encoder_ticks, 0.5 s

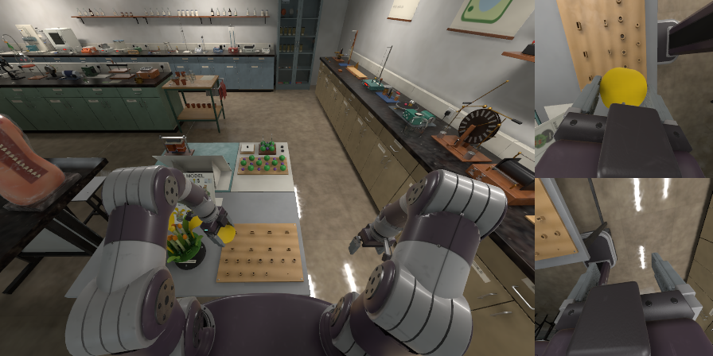R joints 36 7 43 103 0 27 -36, 316 -375 229, 0 0 -100, 0 -100 0, 94. L joints 7 5 48 96 26 40 -134, 375 165 242, -7 -29 -96, -96 28 -2, 77. Torso joints 835. Base. Camera 24 -1 902, 71 0 -70, 0 -100 0
2459,2124,2541,3222,2049,2354,1636,94,2127,2108,2595,3139,2340,2499,519,77,835,0,0,2048

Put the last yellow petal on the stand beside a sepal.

2459,2124,2542,3222,2047,2354,1638,94,2345,2140,2586,3105,2135,2596,150,67,835,0,0,2048
